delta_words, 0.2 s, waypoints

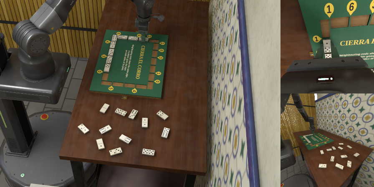R 37 1343 1570, 0 100 0, -12 0 -99, 23. Base. Camera 1373, 1 75 66, 100 -1 0

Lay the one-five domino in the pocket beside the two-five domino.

R tipaway 0 open 15 B500500500
